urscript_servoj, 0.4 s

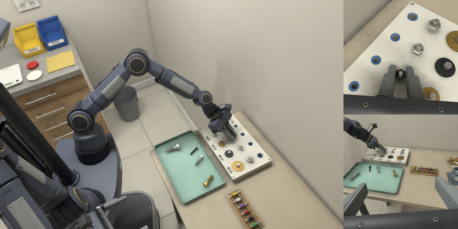R joints 58 -26 -5 140 62 75 48, 296 -269 263, 80 49 -34, 54 -84 6, 110. L joints 2 54 1 75 28 21 109, 694 113 47, 52 -44 -73, -64 -77 0, 16. Torso joints 514. Base. Camera 471 -577 1023, -3 66 -75, 99 -8 -11
servoj([1.0097, -0.4597, -0.0921, 2.4415, 1.0778, 1.3010, 0.8350]) # right
rq_move(0) # right
servoj([0.0347, 0.9476, 0.0207, 1.3114, 0.4804, 0.3633, 1.9058]) # left
rq_move(218) # left
set_torso([0.514])
set_base([0.000, 0.000, 0.0000])

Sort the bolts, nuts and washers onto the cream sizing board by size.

servoj([0.0357, 0.9527, 0.0221, 1.3098, 0.4817, 0.3607, 1.9041]) # left
rq_move(181) # left
set_base([0.000, 0.000, -0.0005])
